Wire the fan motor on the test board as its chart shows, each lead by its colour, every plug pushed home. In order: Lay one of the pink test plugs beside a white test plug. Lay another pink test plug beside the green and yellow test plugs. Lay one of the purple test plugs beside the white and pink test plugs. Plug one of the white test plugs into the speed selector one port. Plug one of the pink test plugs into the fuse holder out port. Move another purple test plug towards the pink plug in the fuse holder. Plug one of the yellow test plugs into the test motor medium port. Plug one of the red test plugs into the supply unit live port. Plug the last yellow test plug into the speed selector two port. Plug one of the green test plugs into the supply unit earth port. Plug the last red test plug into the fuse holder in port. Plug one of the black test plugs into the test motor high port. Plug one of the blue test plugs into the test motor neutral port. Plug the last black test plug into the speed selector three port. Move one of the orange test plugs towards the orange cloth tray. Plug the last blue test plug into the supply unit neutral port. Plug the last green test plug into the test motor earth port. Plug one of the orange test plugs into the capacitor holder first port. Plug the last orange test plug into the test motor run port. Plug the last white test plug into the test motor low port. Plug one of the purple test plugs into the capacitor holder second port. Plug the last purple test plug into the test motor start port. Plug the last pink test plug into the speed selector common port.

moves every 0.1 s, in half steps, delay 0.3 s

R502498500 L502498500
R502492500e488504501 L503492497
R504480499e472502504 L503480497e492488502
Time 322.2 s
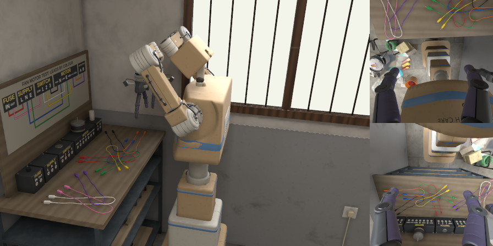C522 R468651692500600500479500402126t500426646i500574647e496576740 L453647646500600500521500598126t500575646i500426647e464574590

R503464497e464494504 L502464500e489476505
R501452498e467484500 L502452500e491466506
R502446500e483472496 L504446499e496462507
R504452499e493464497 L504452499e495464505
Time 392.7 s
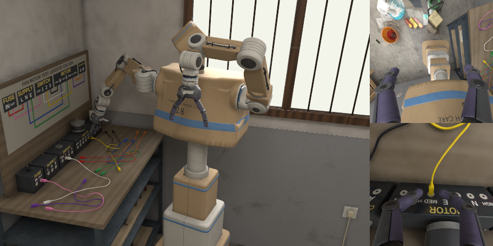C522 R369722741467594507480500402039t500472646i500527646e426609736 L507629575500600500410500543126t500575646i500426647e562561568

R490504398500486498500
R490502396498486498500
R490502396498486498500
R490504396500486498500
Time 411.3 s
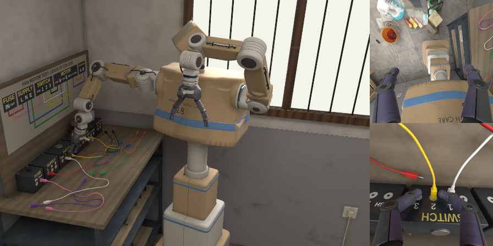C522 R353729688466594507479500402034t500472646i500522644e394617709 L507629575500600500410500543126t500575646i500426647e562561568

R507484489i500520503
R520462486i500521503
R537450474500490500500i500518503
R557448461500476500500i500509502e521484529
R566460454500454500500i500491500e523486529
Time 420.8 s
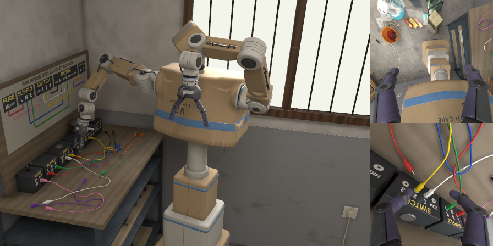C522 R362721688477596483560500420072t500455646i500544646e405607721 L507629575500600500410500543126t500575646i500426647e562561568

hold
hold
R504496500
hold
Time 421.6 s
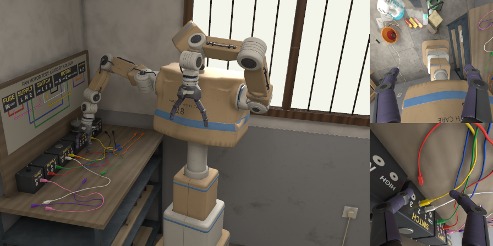C522 R364726695482596477577500437072t500455646i500544646e404609721 L507629575500600500410500543126t500575646i500426647e562561568

R498542502t500499500
R496536502t500498500e470528464
R496524502e474518467
R498512502500498498500e484510480
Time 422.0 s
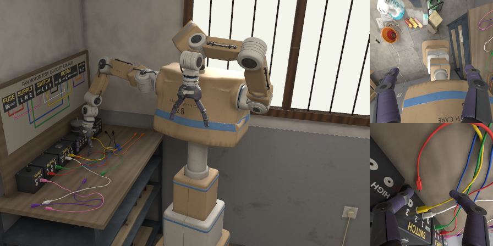C522 R365733696482595476581501441072t500456646i500544646e400615717 L507629575500600500410500543126t500575646i500426647e561561568

Rt500498500
hold
Rt500497500
Rt500505500i500494501
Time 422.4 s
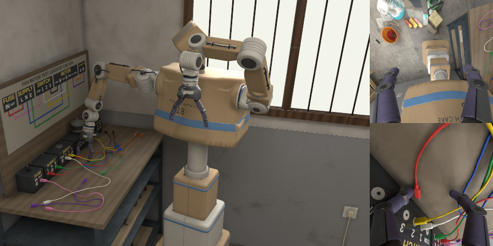C522 R365738696482596477581501441072t500456646i500544646e397617713 L507629575500600500410500543126t500575646i500426647e561561568

R505498493498498498500t500511500i500488501
R516500484498496496500t500511499i500488500e493500491
R526500481t500511500i500488500e492496487 Le500500496
R529496479t500505500i500495500e497492490
R524478487t500505500i500496500e507484509
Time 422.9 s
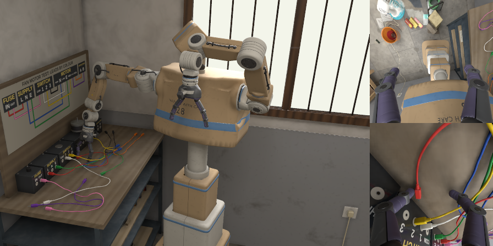C522 R365738695483596476581500442060t500463646i500539647e396617712 L507629575500600500410500543126t500575646i500426647e561561568

R508460499t500507498i500490498
R484452514t500519494i500471491
R469456524t500501500i500499500
R476462519t500494502i500509503
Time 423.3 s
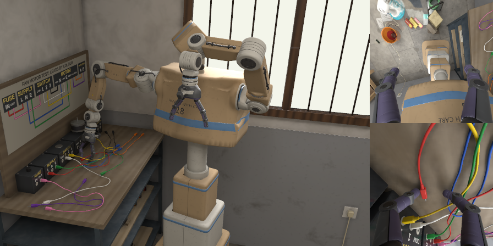C522 R369735692484596476582500442043t500470646i500530646e398613714 L507629575500600500410500543126t500575646i500426647e562561568

R493472505
R502484500
hold
hold
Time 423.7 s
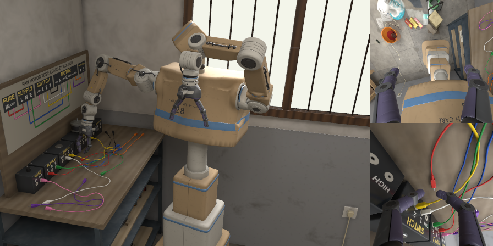C522 R364727695484596476582499443034t500474645i500524646e401608717 L507629575500600500410500543126t500575646i500426647e561561568

hold
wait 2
R504496500
hold
R504496502
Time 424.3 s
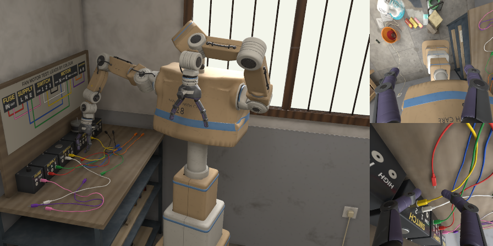C522 R364726695484596476582499443040t500471646i500528647e401608717 L507629575500600500410500543126t500575646i500426647e562561568

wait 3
R504514497500490502500t500505500i500494500
R507530493500480502500
R505536493500480502500t500505500i500494500
R504536497500484502500t500505500i500494500
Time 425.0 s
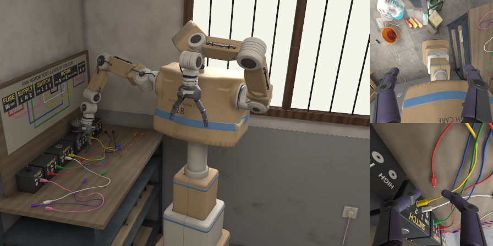C522 R365727695484596476582499443040t500472646i500528647e400609717 L507629575500600500410500543126t500575646i500426647e562561568

R504530498t500505500i500494500
R504524500500498500500t500505500i500494500
R504514500t500505500i500494500e484516480
R502504500t500505500i500494499e490508485
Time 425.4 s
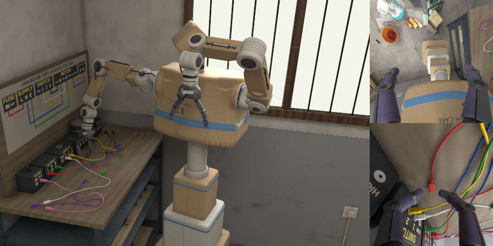C522 R365735694487595473589500455025t500479646i500520647e396615711 L507629575500600500410500543126t500575646i500426647e562561568

Rt500505500i500494500e491506491
R502500502t500505500i500495500
Rt500505500i500495500
Rt500507497i500490495
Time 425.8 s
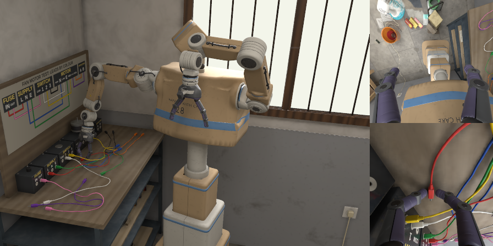C522 R365738694487595473589500455013t500485646i500514647e394617709 L507629575500600500410500543126t500575646i500426647e562561567

Rt500519490i500471484
Rt500530481i500457469
Rt500532479i500456465
Ri500455465
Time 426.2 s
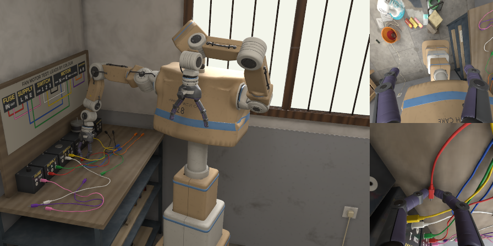C522 R365738694487595473589500455007t500487646i500511646e394617708 L507629575500600500410500543126t500575646i500426647e561561568

R506494501
R512472499i500456466
R518444498500508500500t500528483i500458469
R525426497500538500500t500523487i500464477
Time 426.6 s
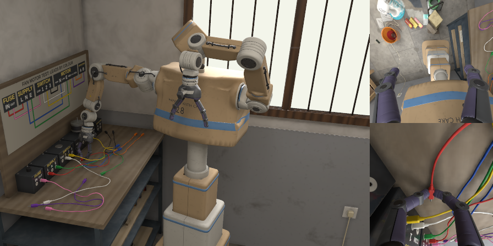C522 R365738694487595473589500455005t500489645i500510646e394617709 L507629575500600500410500543126t500575646i500426647e562561568

R527420493500566500500t500518491i500471484
R523430493498564500500i500470483
R517448496498546500500t500522488i500466478
R510470497500526500500t500526485i500462474
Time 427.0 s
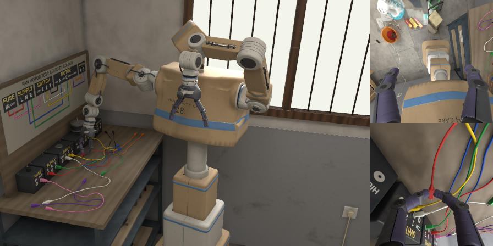C522 R369726693482596477579500438005t500489645i500511646e402604718 L507629575500600500410500543126t500575646i500426647e562561567

Rt500525486i500463475
Rt500519490i500470482
Rt500514494i500477488
hold
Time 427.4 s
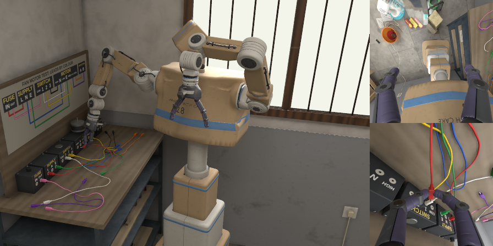C522 R371717692475595483557501418005t500489645i500511646e406599721 L507629575500600500410500543126t500575646i500426647e561561568

B507502500
B517505500
B524507500
B526507501
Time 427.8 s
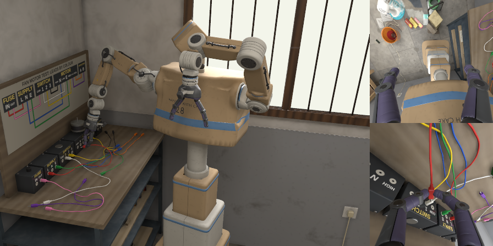C522 R371717692475595483557500418006t500488646i500511646e406599720 L507629575500600500410500543126t500575646i500426647e561561566

B520506501
hold
hold
hold
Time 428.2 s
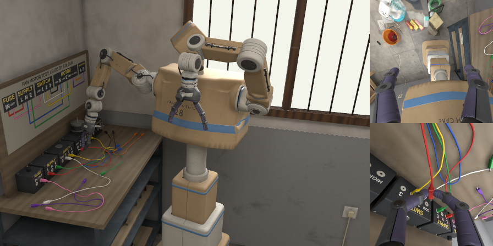C522 R369717681476596483557501418006t500488646i500511646e404599709 L505629564500600500410500543126t500575646i500426647e560561556

hold
hold
hold
hold
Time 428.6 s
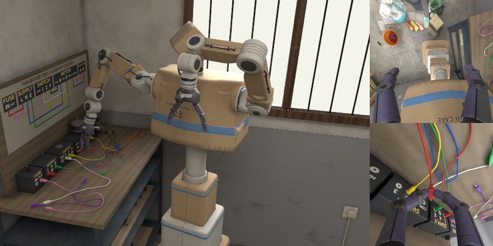C522 R370717682475595483557500418006t500488646i500511646e405599709 L506629565500600500410500543126t500575646i500426647e560561556

hold
hold
hold
hold
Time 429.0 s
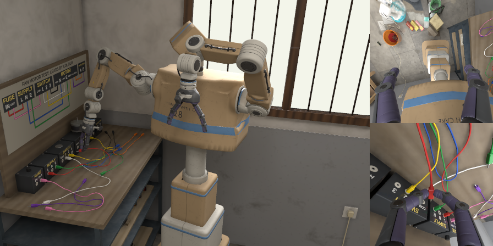C522 R369717680476596483557500418006t500488646i500511646e404599709 L505629563500600500410500543126t500575646i500426647e560561556

R495498471500504500500
R485498442500512500500
R476498414500526502500
R473500394498538502500
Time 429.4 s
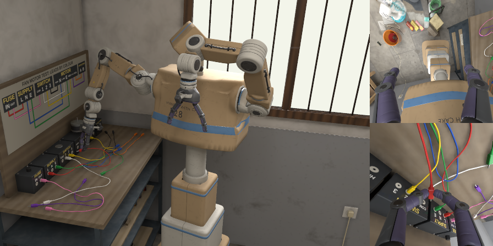C522 R369718680475596483557500418006t500488646i500511646e403600708 L505629563500600500410500543126t500575646i500426647e560561556

R470500384498544502500
R468500381500544502500t500517492i500475487
R470498385500544502500t500516492i500476487
R469498387500546504500t500519491i500472485
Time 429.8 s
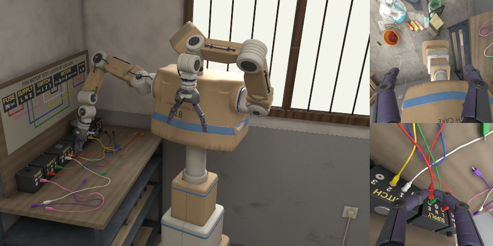C522 R363718659472595488538500407006t500488646i500511646e394609699 L505629563500600500410500543126t500575646i500426647e560561556

R470500385502546504500t500517492i500475487
R470502384502544502500t500520490i500470483e474564366
R465514391500536502500t500523487i500466479e489548362
R461528403502528502500t500526484i500462474
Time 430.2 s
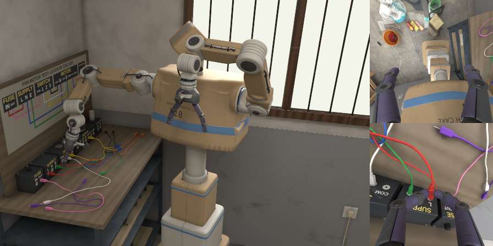C522 R355719634468595498505499400006t500488645i500510646e384625677 L505629563500600500410500543126t500575646i500426647e560561556

R463542443502516502500t500529482i500459470
R471546486t500531480i500456466
R483530506
hold
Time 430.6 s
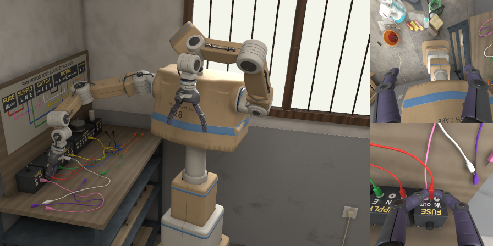C522 R347724611468595507480500402005t500489645i500510646e384634651 L505629563500600500410500543126t500575646i500426647e560561556

Rt500529482i500458469
Rt500523487i500464477
R504498500500500502500t500518491i500471484
Rt500514494i500477488
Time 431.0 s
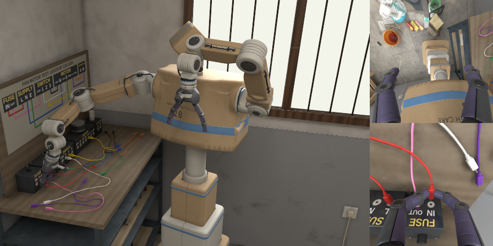C522 R344730611468594507480500402005t500489645i500510646e384637650 L505629564500600500410500543126t500575646i500426647e560560556

hold
hold
R491496505498500498500
R481496506497502494500
